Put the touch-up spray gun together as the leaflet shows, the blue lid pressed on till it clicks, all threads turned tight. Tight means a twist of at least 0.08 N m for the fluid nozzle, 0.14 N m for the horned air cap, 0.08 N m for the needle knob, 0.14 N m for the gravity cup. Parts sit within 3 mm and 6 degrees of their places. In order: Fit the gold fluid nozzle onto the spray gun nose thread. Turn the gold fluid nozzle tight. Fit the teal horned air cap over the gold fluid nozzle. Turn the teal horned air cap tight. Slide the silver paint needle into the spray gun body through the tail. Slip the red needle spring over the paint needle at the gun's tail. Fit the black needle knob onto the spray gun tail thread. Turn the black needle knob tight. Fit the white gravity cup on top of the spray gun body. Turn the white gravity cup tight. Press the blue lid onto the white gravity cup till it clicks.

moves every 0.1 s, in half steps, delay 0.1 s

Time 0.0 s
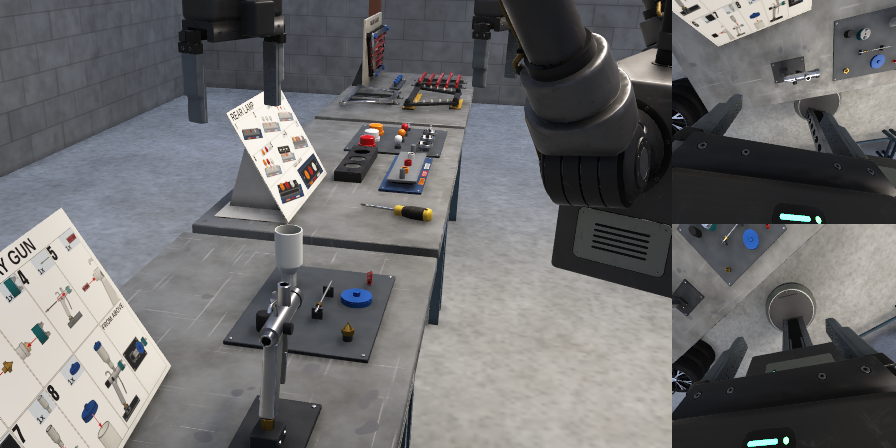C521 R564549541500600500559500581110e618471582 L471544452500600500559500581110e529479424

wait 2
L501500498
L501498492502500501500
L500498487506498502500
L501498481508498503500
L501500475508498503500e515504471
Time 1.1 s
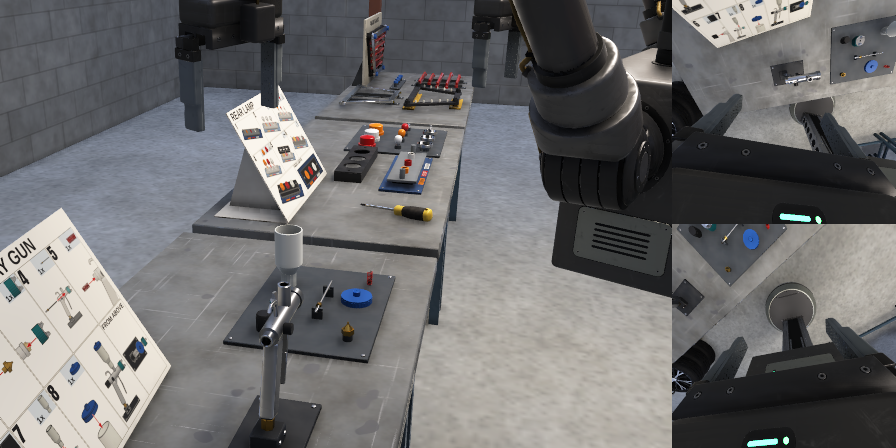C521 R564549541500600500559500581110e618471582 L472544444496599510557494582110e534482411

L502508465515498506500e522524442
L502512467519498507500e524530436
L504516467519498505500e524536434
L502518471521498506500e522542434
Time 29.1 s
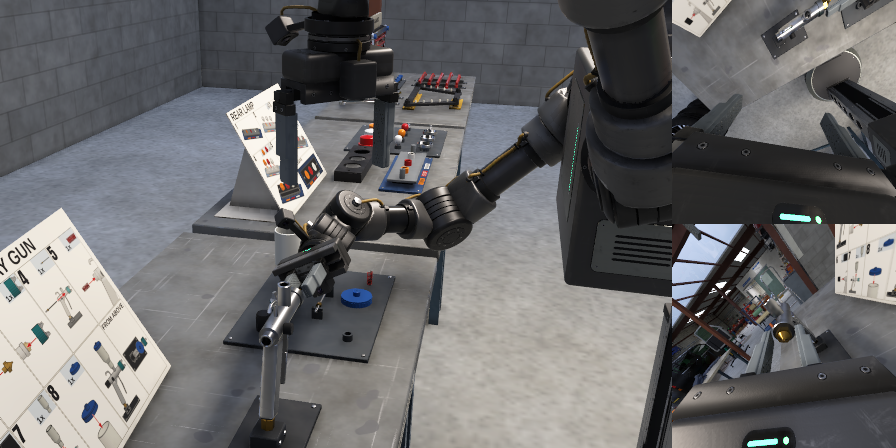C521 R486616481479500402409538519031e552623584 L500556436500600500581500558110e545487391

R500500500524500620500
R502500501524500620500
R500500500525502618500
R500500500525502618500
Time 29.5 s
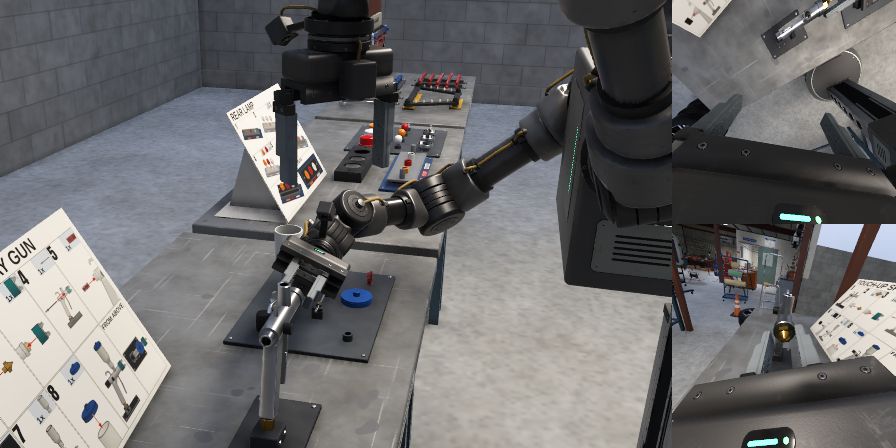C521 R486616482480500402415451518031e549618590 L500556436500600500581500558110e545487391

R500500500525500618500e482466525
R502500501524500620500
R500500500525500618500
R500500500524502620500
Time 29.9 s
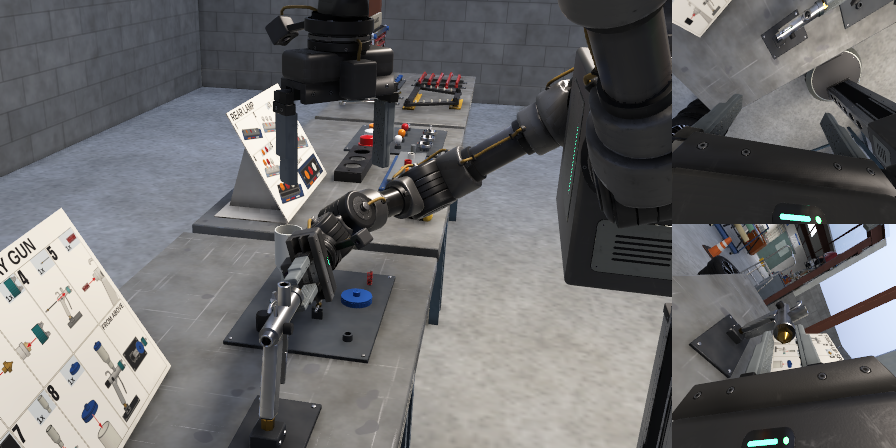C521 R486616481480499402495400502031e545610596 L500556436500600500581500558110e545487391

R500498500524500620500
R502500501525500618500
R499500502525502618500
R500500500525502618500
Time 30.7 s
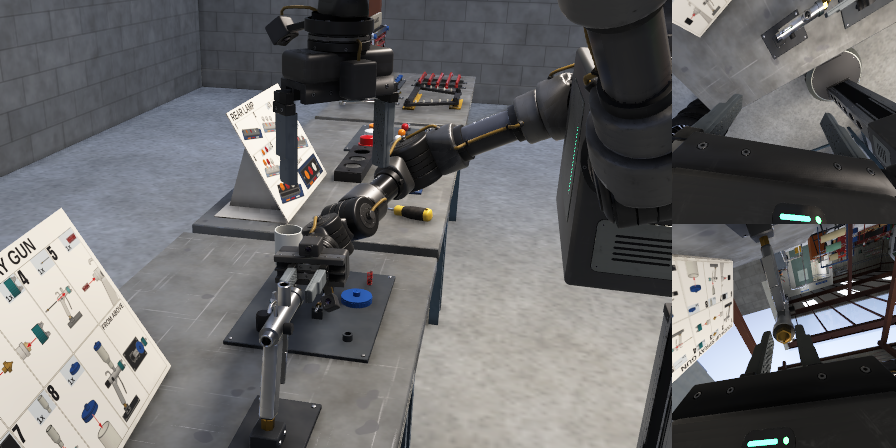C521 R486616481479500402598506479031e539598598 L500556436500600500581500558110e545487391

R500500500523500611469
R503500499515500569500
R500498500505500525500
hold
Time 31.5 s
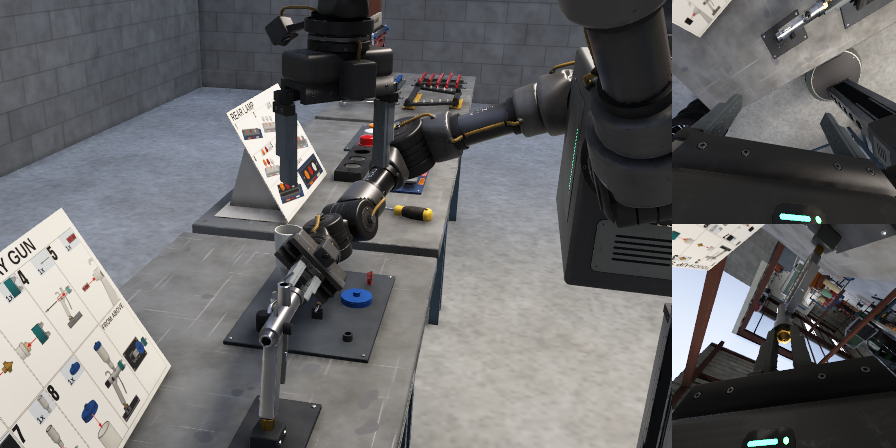C521 R486616481479500402582555483018e537594598 L500556436500600500581500558110e544487391

R502500501475498382500
R502500501475498382500
R502500501475500382500
R502500501475500382500
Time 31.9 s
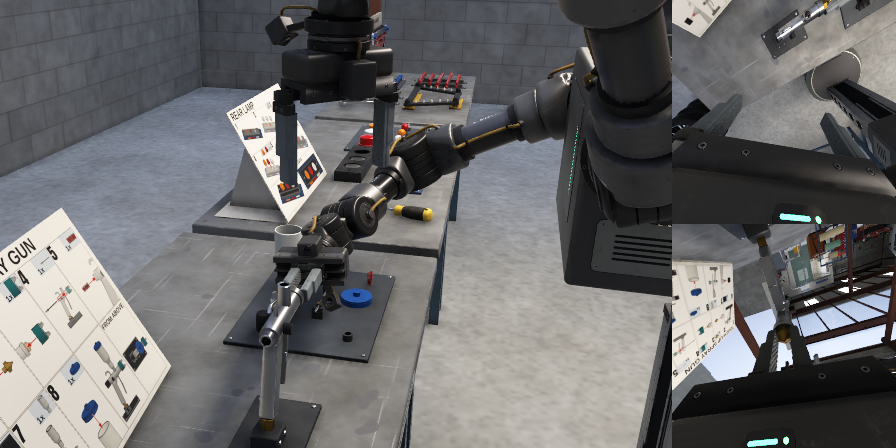C521 R486616481479500402593470480018e541602598 L500556436500600500581500558110e544487391

R500500500475500382500
R500500500475500382500
R500500500476500380500e514526490
R500500500476500380500
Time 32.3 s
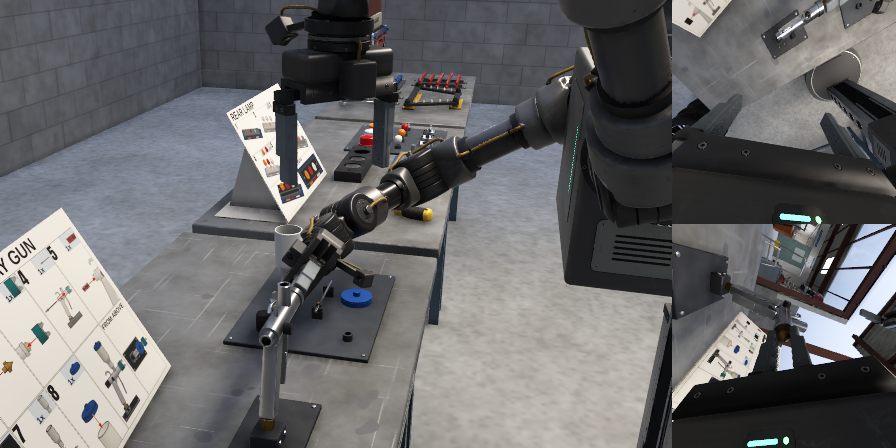C521 R486616481479500402545411491018e544607597 L500556436500600500581500558110e545487391

R500502500475500382500
R500502500475500382500
R500502500475498382500
R500502500475498382500
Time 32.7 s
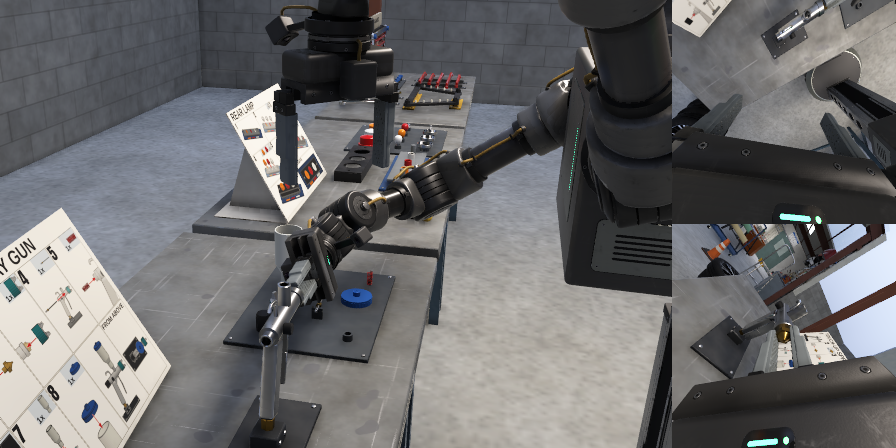C521 R486616481479500402451414511018e548615592 L500556436500600500581500558110e545487391

R500502500476500380500
R502502501476500380500
R502502501476500380500
R502502501476498380500e511518476
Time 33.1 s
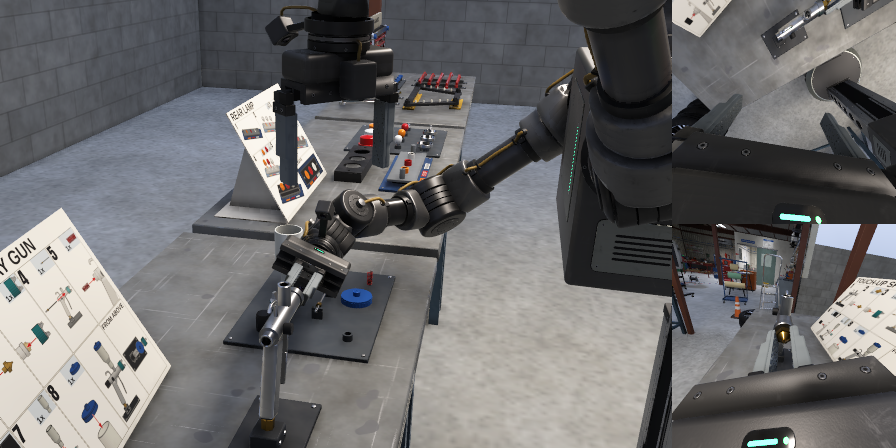C521 R486616481479499402405474520018e551620588 L500556436500600500581500558110e544487391

R502502501476498380500
R502502501476498380500
R502502501475498382500
R502502501475500382500
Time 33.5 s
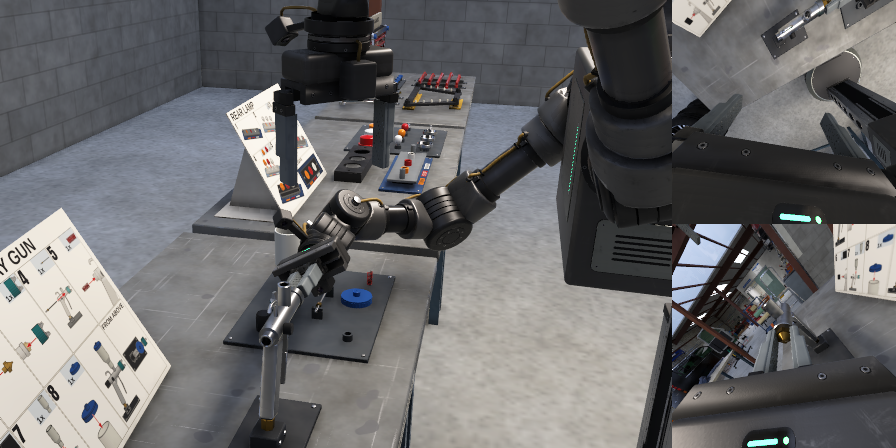C521 R486616481479500402429568515018e554625580 L500556436500600500581500558110e544487391

R502502501476500380500
R502502501475498382500
R502500501475498382500
R502500501476500380500
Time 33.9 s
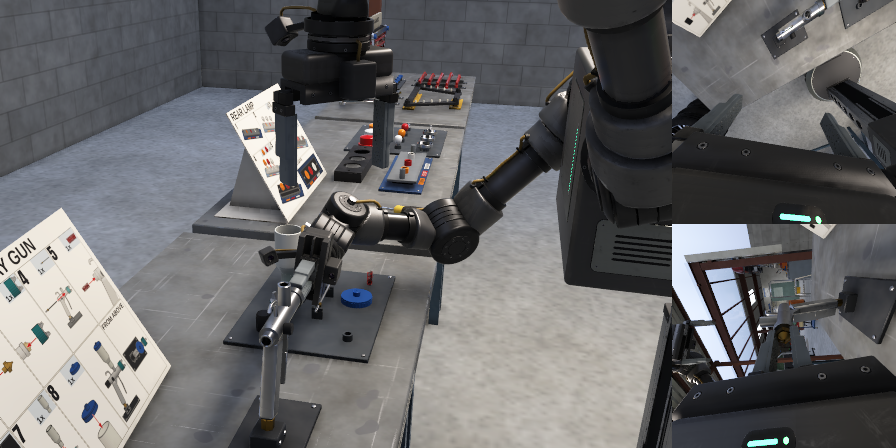C521 R486616481479499402508600498018e556628572 L500556436500600500581500558110e545487391

R502500501477500389500
R502500501485500431500
hold
hold
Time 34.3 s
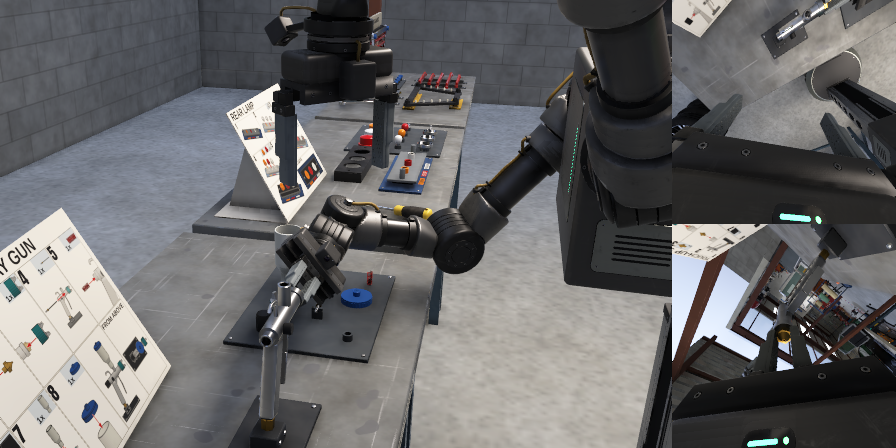C521 R486616481479500402565575486018e557629568 L500556436500600500581500558110e545487391

hold
R502500501500500500513
hold
hold
hold
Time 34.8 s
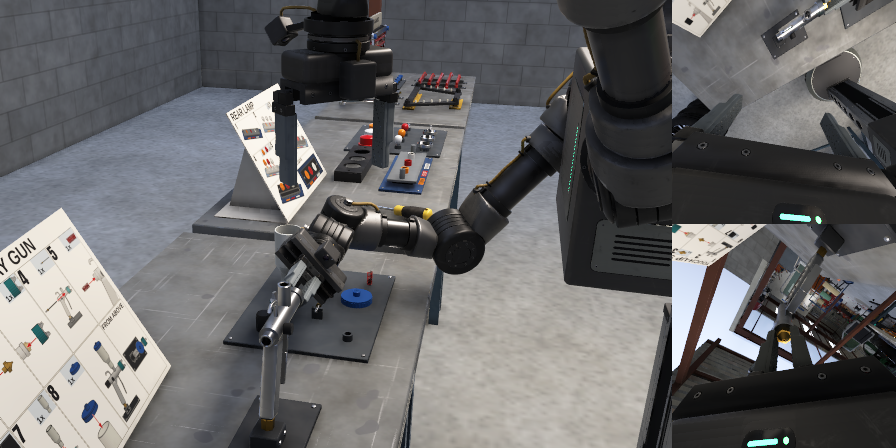C521 R486616481479500402567573486026e557629568 L500556436500600500581500558110e544487391

R499498502501500509500
R500500500511500547500
R498500499519500588500
R500498500522500608500
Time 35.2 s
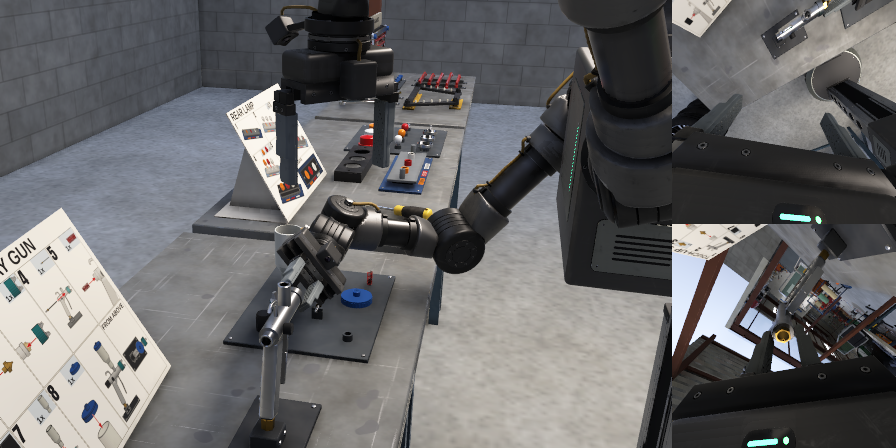C521 R486616481479500402548587490031e556628570 L500556436500600500581500558110e545487391

R500498500523500611500e490488539
R500500500523500611500
R500500500523500611500
R500500500523500611500
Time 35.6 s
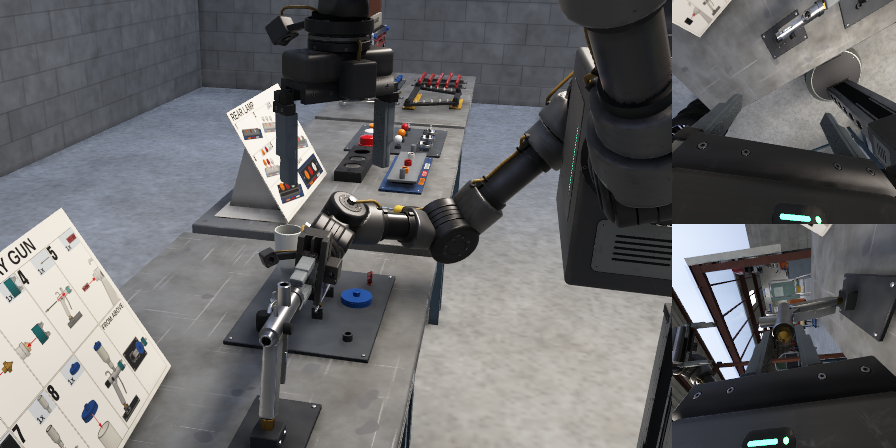C521 R486616481479500402469595506031e554626578 L500556436500600500581500558110e545487391

R500498500523500611500
R502500501523500611500
R502500501521500604469
R499500502514502565500
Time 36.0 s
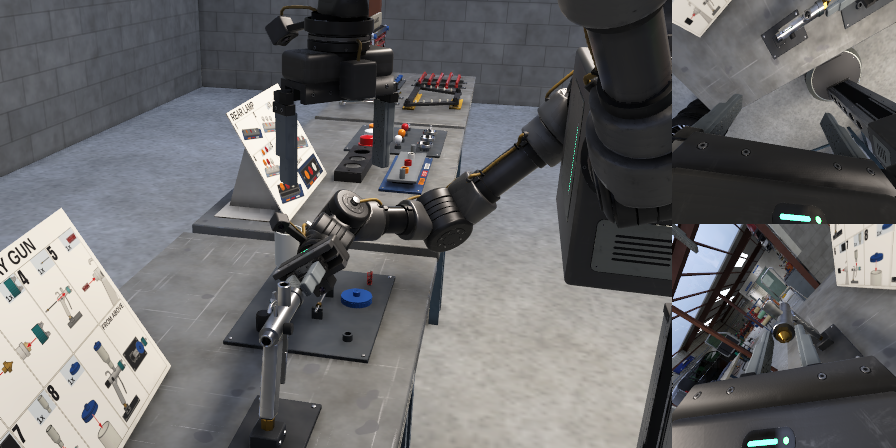C521 R486616481480500402410540518031e552622584 L500556436500600500581500558110e545487391

R500500500504500523500
hold
hold
hold
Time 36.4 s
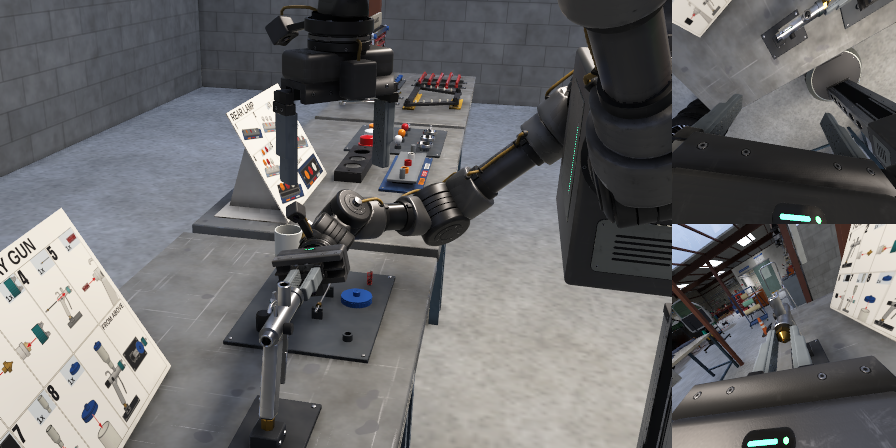C521 R486616481480499402404521520018e552622585 L500556436500600500581500558110e545487391

R502500501498500493500
R500500500491500460500
R500500500485500424500
R500500500482500406500
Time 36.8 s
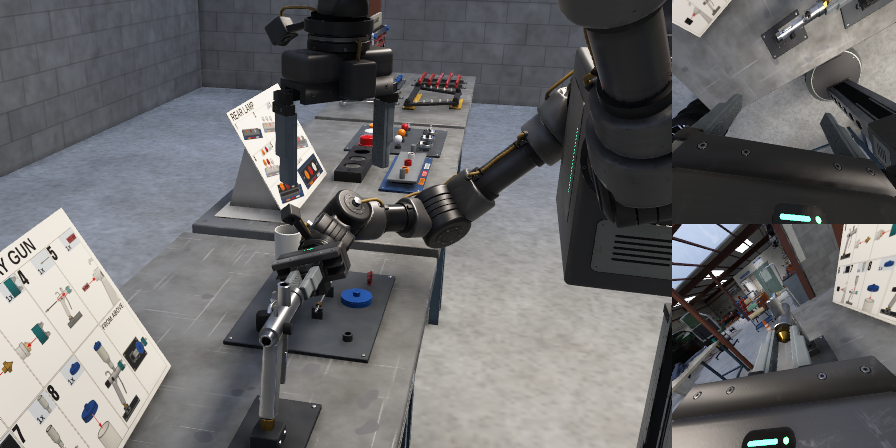C521 R486616481479500402414548518018e553623583 L500556436500600500581500558110e545487391

R500500500478500402500
R500500500478500402500
R500500500478500402500
R500500500479500401500
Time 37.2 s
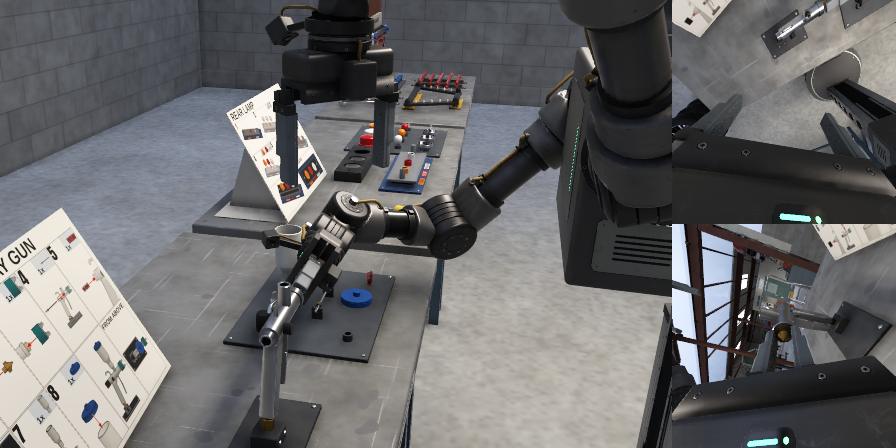C521 R486616481479499402467594506021e555627576 L500556436500600500581500558110e545487391

R500500500481498401500e504506478
R498500499479498401500
R498500499480500409500
R500502500489500445500
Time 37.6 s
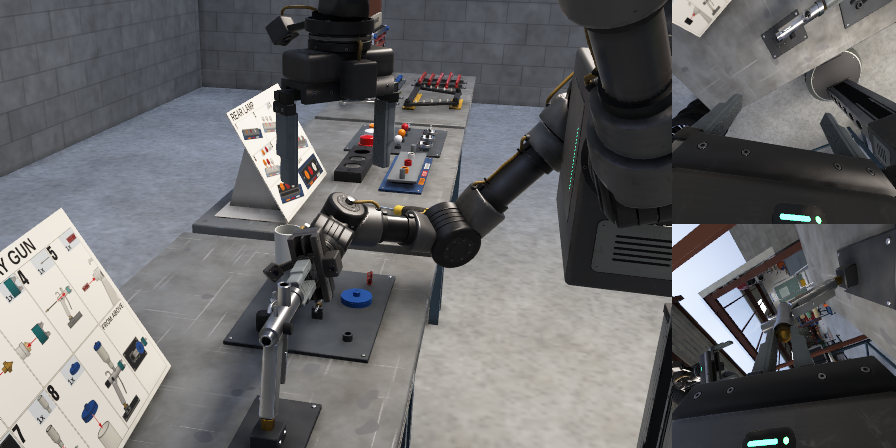C521 R486616481480499402529595493020e556628572 L500556436500600500581500558110e545487391

R501502498496500477500
hold
hold
R500502500500500500511
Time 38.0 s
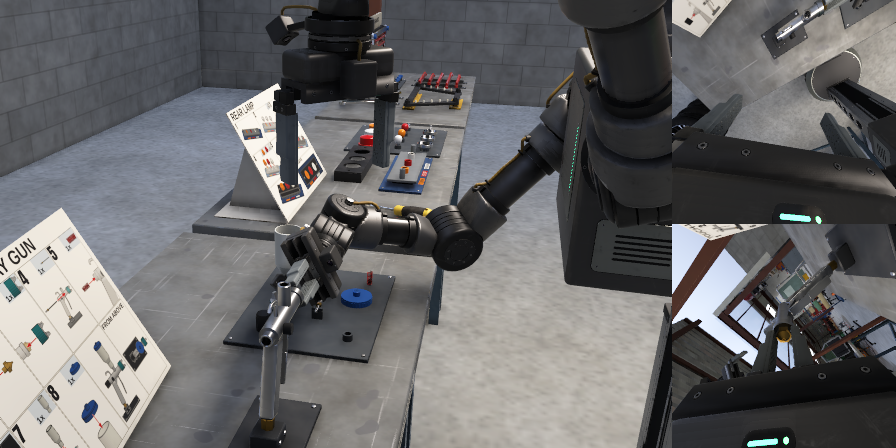C521 R486616481479499402545589490020e556629570 L500556436500600500581500558110e545487391

hold
hold
R500498500
R502498501501500503500
R503500510507500511500
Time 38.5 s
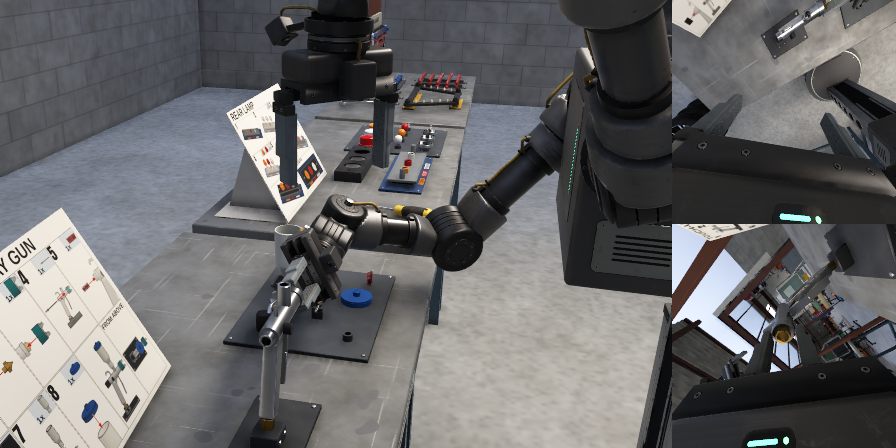C521 R486616481479499402545589490031e556629570 L500556436500600500581500558110e545487391

R503502520516500525500
R508504537529496547500
R511508551541492567531
R507510556548486578500
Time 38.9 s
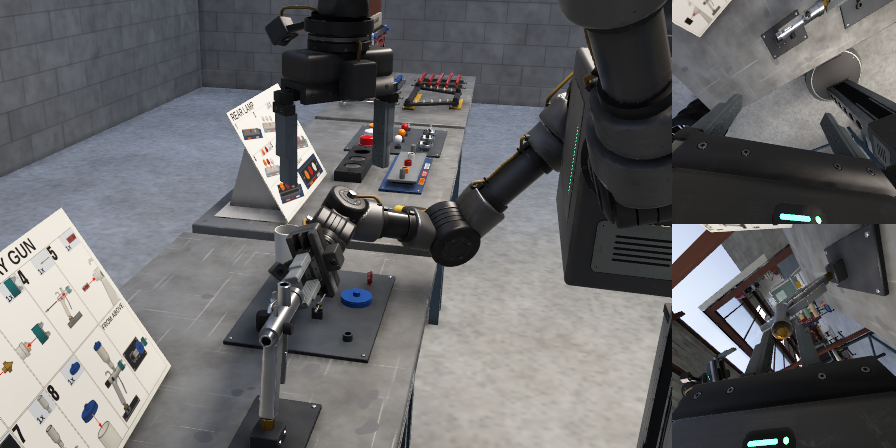C521 R487617485480507402527596501031e555627576 L500556436500600500581500558110e545487391

R504514553551480581500
R497518544549476582500
R492522538549470580500
R491522537549464580500
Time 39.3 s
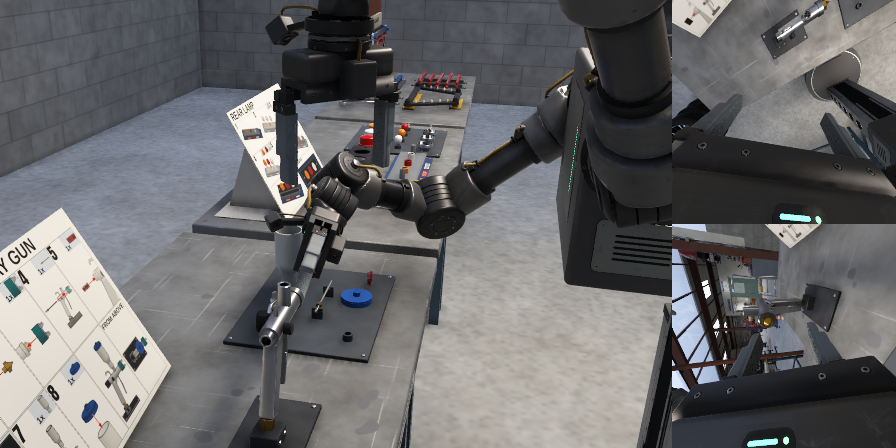C521 R487620497481533408460583538062e548615593 L500556436500600500581500558110e545487391

R488522538549460576500
R488522538549454574500
R491522537548448571500
R491520537547444569500
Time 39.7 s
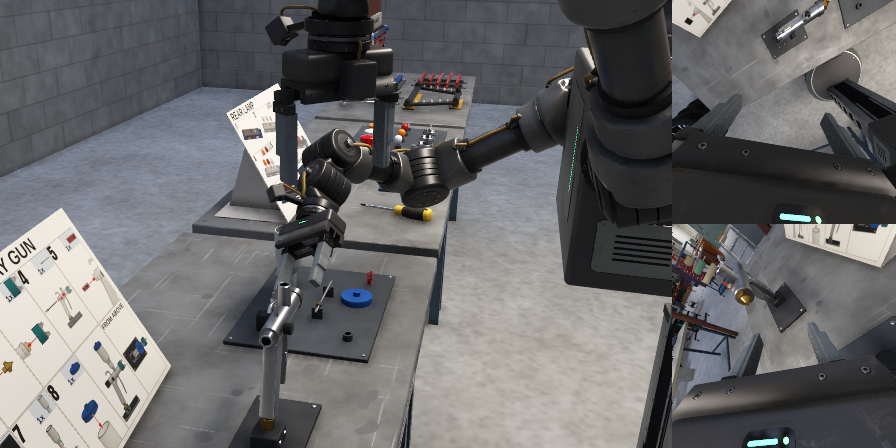C521 R485625505483555418413531539062e541602599 L500556436500600500581500558110e545487391

R490520539546440566500
R490520539545434562500
R490520539545432557500
R490520539544428553500
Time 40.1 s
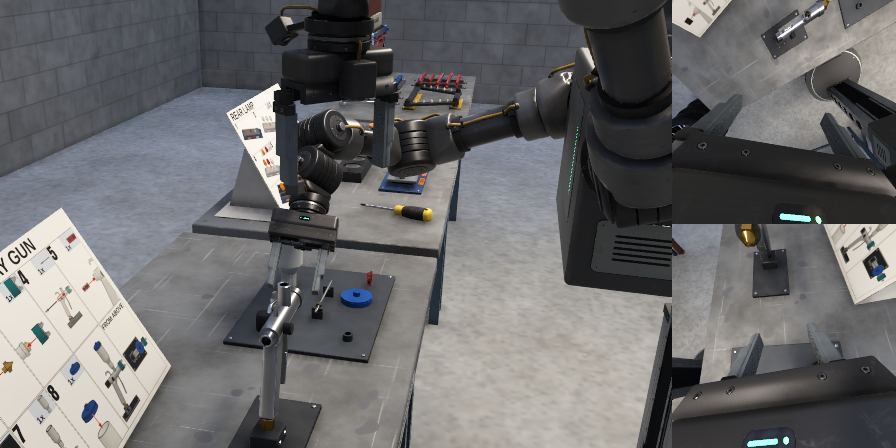C521 R483630513487573433402479496062e535587600 L500556436500600500581500558110e545487391

R490518539543426550500
R491518537541422545500e474422484
R491518537540418541500e472414477
R489518541541416534500
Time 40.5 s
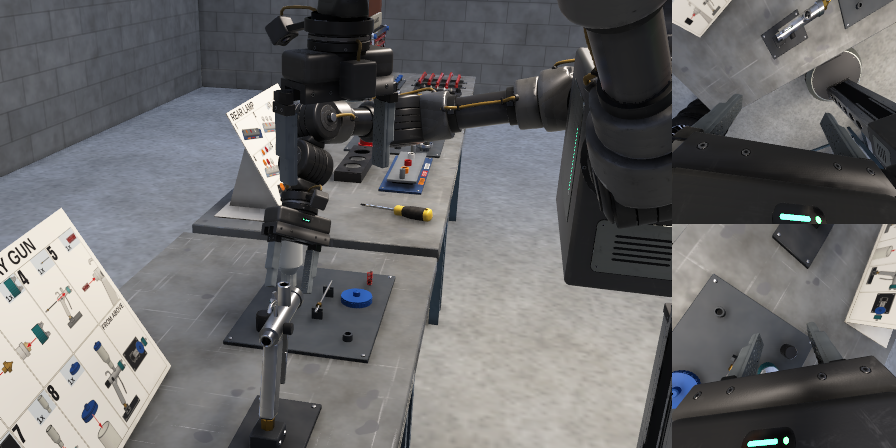C521 R480634522490587452433459438062e529571597 L500556436500600500581500558110e545487391

R491518541540412530500e477424457
R491516541538410525500e479428454
R489514541535410520500e481440448
R492516540534412512500
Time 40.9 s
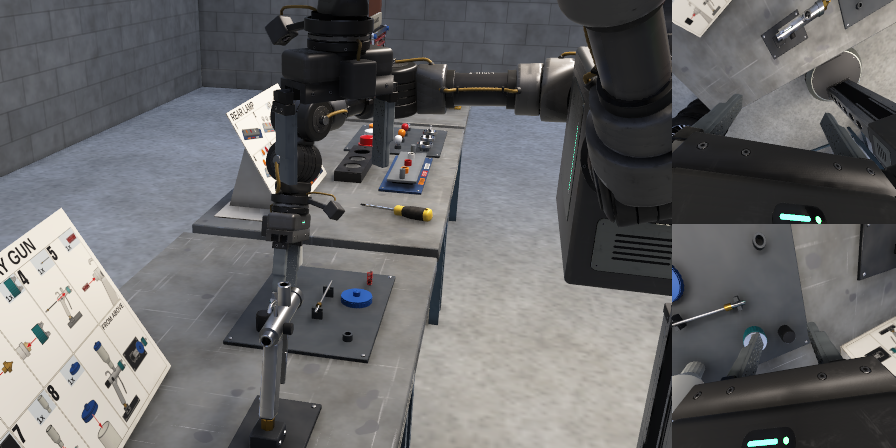C521 R478638530495597475495474403062e525557587 L500556436500600500582500558110e545487391

R491512537533414510500
R493512531528426504500
R493508525521442501500
R498506516513460499500
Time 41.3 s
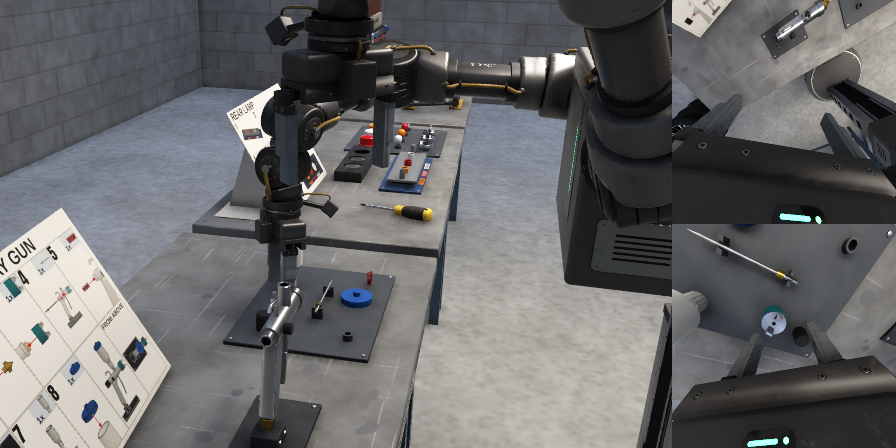C521 R477640537499600493547494412062e524552578 L500556436500600500581500558110e544487391

R498504510509476499500
R500502506504488500500
hold
hold
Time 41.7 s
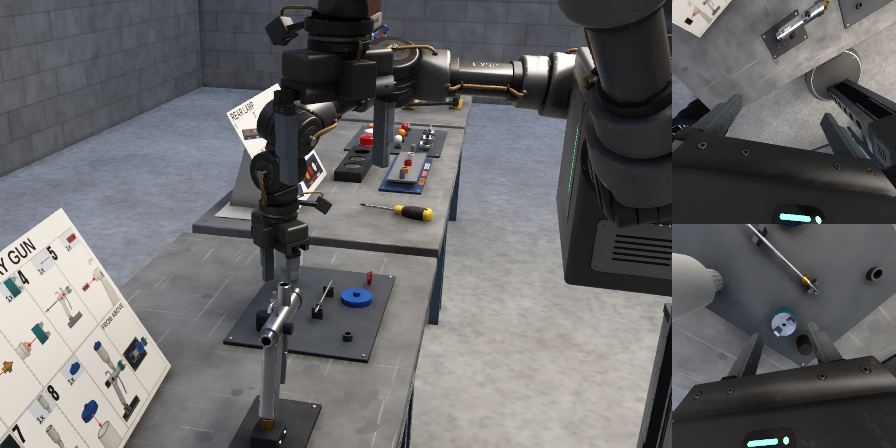C521 R476641540500600500564500423062e523550573 L500556436500600500581500558110e544487391

hold
R502506501
R502514501
R503524499500498500500
R503530499
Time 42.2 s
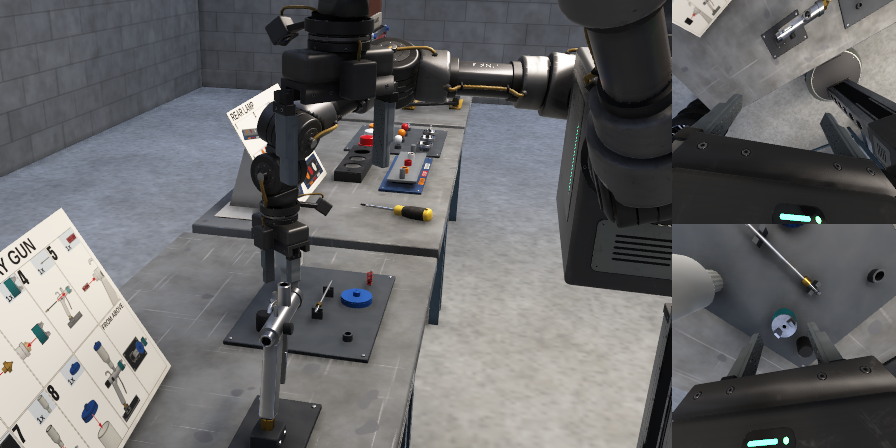C521 R476642540500600500564500423062e523551573 L500556436500600500581500558110e544487391

R502532501
R500532500
R500528500
R500524500
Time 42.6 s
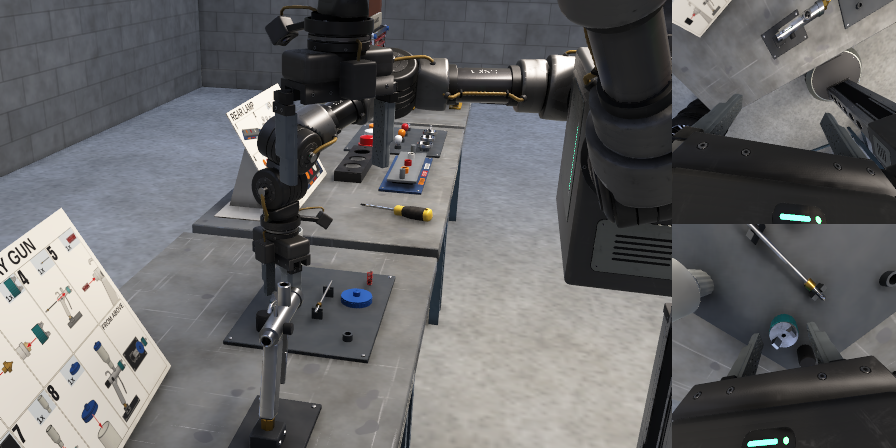C521 R477650540500600500565500424062e523557572 L500556436500600500581500558110e544487391

R500516500
R500510500
hold
hold
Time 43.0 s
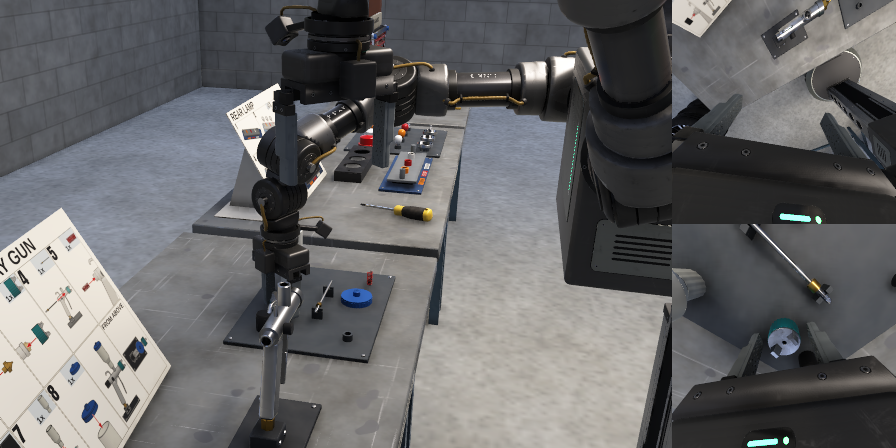C521 R476653540500600500565500424062e523559571 L500556436500600500581500558110e544487391

R500498500500500500460
R500500500500500500460
R500500500500500500460
R502500501500500500460
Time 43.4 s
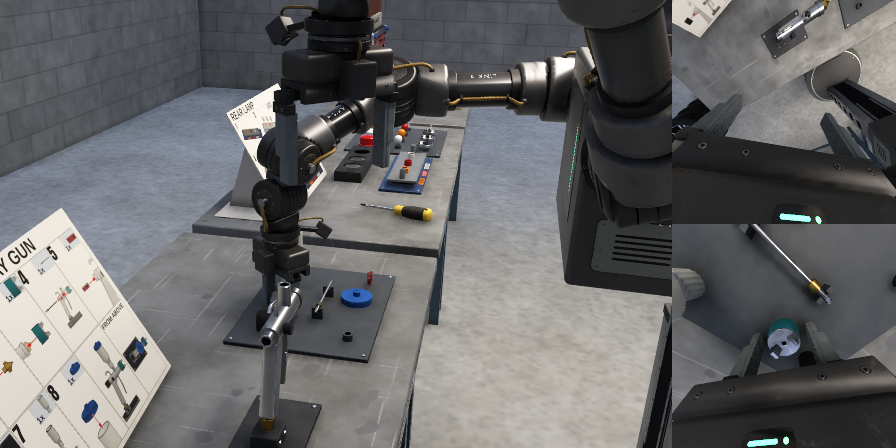C521 R476653540500600500565500424044e523559571 L500556436500600500581500558110e544487391

R502500501500500500460
R500500500500500500490
R500500500500500500490
R500500500500500500490
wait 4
R500492500
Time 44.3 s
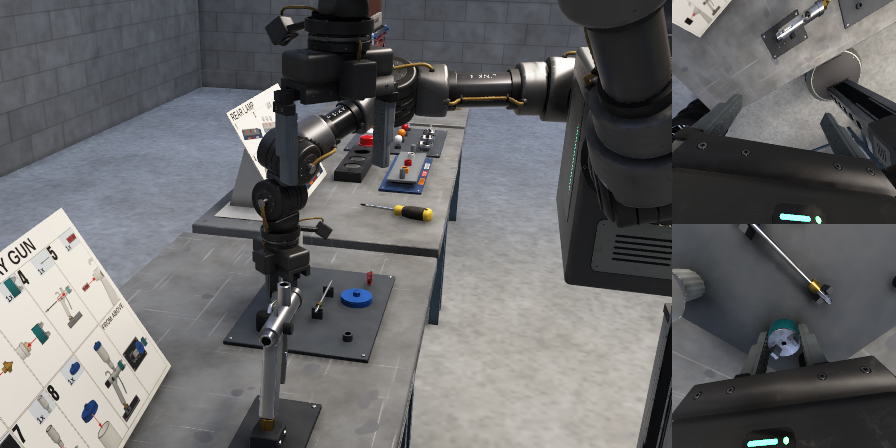C521 R477653540500600500565500424040e523559571 L500556436500600500581500558110e544487391

R501480498
R501466496497498501500
R503456492493494502500
R506458479481482506500
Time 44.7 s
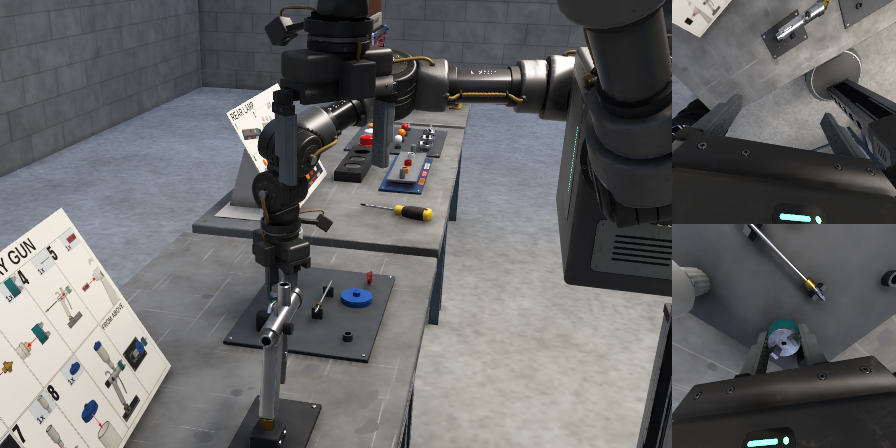C521 R477648539499600499566499425040e523556572 L500556436500600500581500558110e544487391

R508462462466470511500
R512466449456460516500
R513468441449454522500
R515468435447454527500
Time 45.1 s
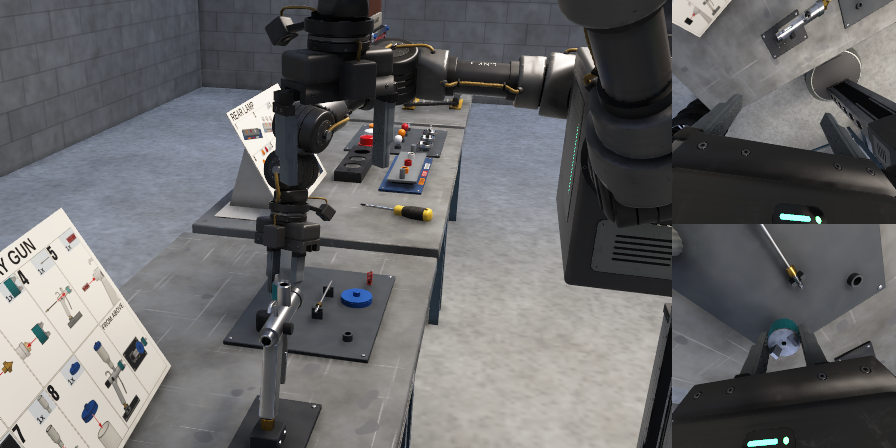C521 R479640529493595468585489448040e526553591 L500556436500600500581500558110e544487391

R515466435447456534500
R515464437448458538500
R515464437448460543500
R514464439451464546500
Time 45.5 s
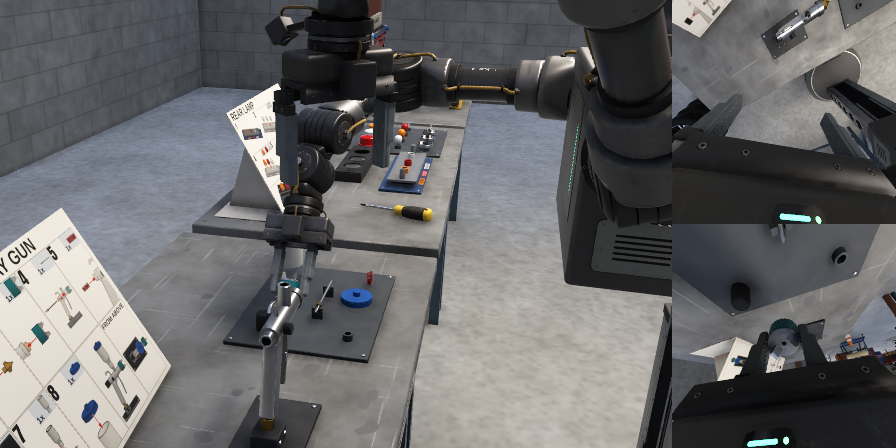C521 R482632515485573433598501480040e532563607 L500556436500600500581500558110e544487391

R516464440452468550500
R515462442451474552500
R515460442452478555500
R516462446455482554500
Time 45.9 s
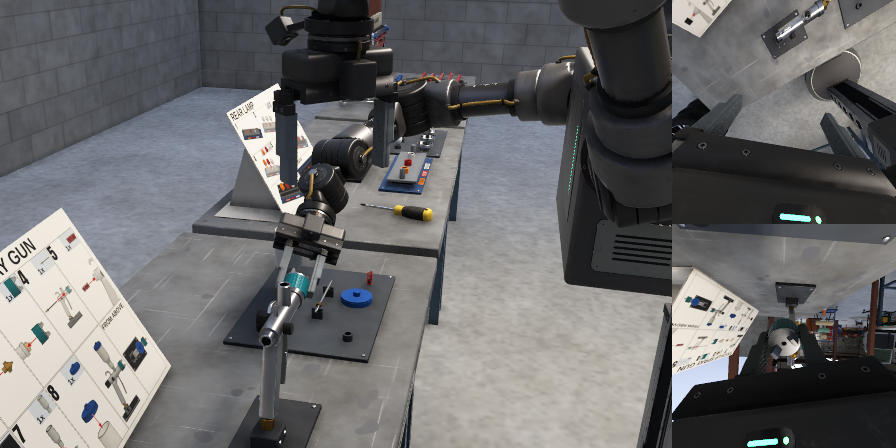C521 R485624503480539410594534494040e538578612 L500556436500600500581500558110e544487391

R517464449456486554500
R513470458464492546500
R510476467472496536500
R506484479480498525500
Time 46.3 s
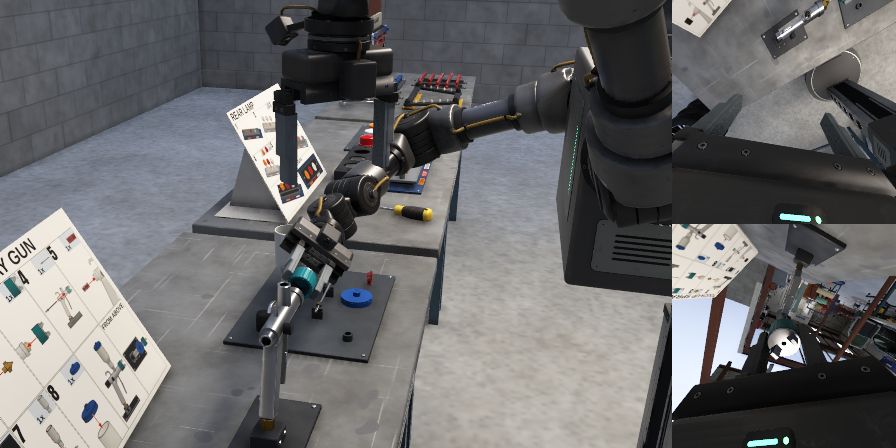C521 R488617494479507402578562488040e541592609 L500556436500600500581500558110e544487391

R505490487488500515500
hold
hold
R500500500500500500500
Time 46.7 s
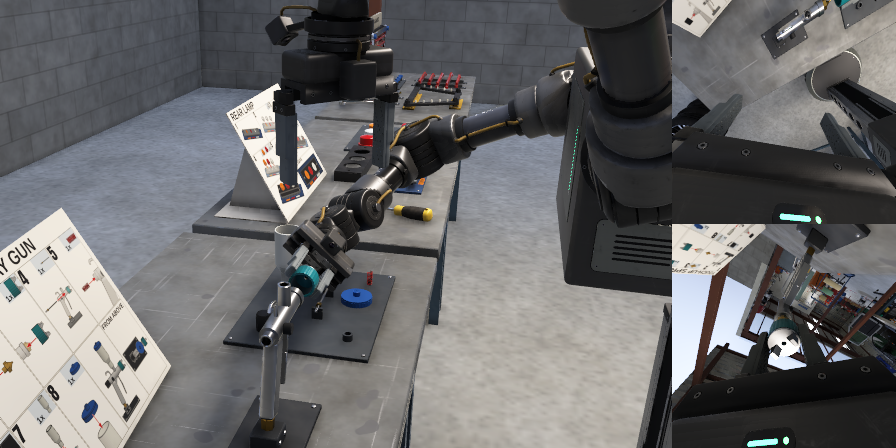C521 R488616492479500402573566484040e542595608 L500556436500600500581500558110e544487391

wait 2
R500500496
R498500489
R497500480
R495500475
R493500472499500502500
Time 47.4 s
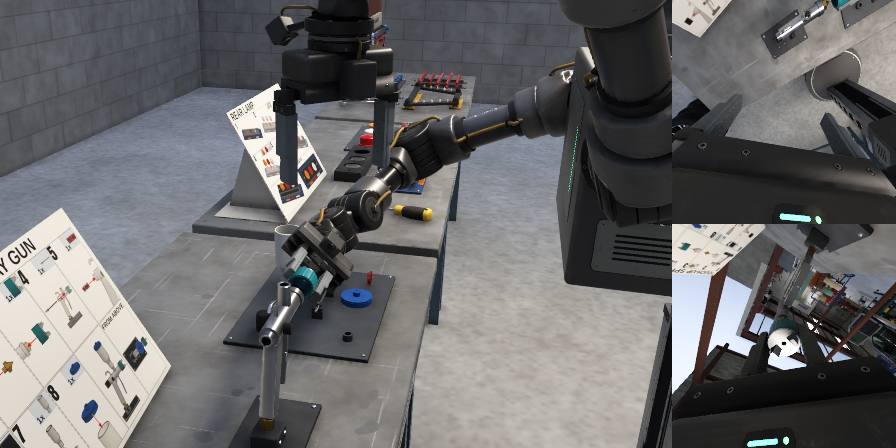C521 R488616490479500402573566484040e541596606 L500556436500600500581500558110e544487391

R495500473500500506500
R496500477505500517500
R497500484507500528500
R498498489508500541500
